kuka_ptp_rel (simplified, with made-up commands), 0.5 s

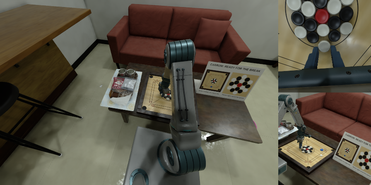R joints -20 47 -14 109 23 27 50, 533 79 524, -1 0 -100, -86 -51 1, 27. Torso joints 264. Base. Camera -6 167 1265, 56 13 -82, 23 -97 0

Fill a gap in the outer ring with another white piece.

PTP_REL {A1 0.88, A2 1.44, A3 0.56, A4 -0.64, A5 0.26, A6 -0.85, A7 -0.62}
GRIP(38.0)
